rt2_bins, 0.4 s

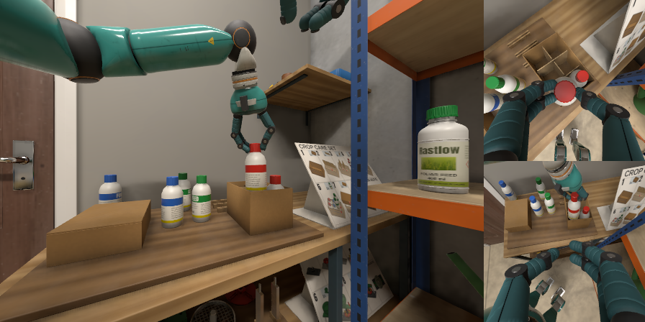R 384 42 373, 47 42 -78, 66 -75 0, 15, tips 0 -16 145, 12 16 147, -12 16 147. L 603 174 240, 47 1 -88, 9 -100 3, 24, tips 0 23 145, 12 -19 146, -12 -18 146. Base. Head 23 0. Camera 183 35 198, 92 39 0, 39 -92 0

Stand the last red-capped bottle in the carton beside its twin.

0 128 128 128 128 128 128 225 128 128 128 128 128 128 128 128 128 128 128 85 128 128 128 236 128 128 128 128 128 128 128 128 128 128 128 128 128 128
